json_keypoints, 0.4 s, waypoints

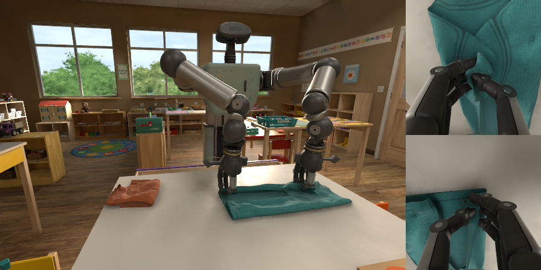R 537 -148 806, -17 -1 -99, -99 -3 17, 0, tips 0 -5 143, 23 2 144, 0 12 148, -23 3 144. L 568 138 812, -17 1 -98, 95 -27 -17, 0, tips 0 4 143, 23 -3 144, 0 -13 148, -23 -3 144. Base. Camera 1166 -356 1167, -96 18 -23, 18 98 0
{"right": {"points": [557.6, -146.7, 924.3, 547.2, -147.4, 804.3, 527.5, -148.0, 807.7], "thumb": [0.0, -5.1, 143.0], "index": [23.0, 2.2, 143.9], "middle": [0.0, 12.4, 147.8], "ring": [-23.0, 2.7, 144.1]}, "left": {"points": [588.6, 136.2, 929.8, 577.4, 134.8, 809.9, 558.4, 140.2, 813.3], "thumb": [0.0, 4.3, 142.6], "index": [23.0, -2.8, 144.4], "middle": [0.0, -13.1, 147.6], "ring": [-23.0, -3.0, 144.1]}, "base": [0.0, 0.0, 0.000]}

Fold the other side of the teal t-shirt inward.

{"right": {"points": [558.6, -147.5, 926.0, 558.2, -147.0, 804.7, 523.3, -148.2, 810.0], "thumb": [0.0, -17.6, 145.3], "index": [23.0, 15.2, 146.3], "middle": [0.0, 15.3, 146.7], "ring": [-23.0, 14.4, 146.4]}, "left": {"points": [590.0, 135.6, 930.9, 588.2, 131.7, 809.7, 554.9, 141.3, 815.0], "thumb": [0.0, 17.5, 144.8], "index": [23.0, -14.0, 146.4], "middle": [0.0, -13.9, 146.2], "ring": [-23.0, -13.6, 146.4]}, "base": [0.1, 0.0, 0.000]}
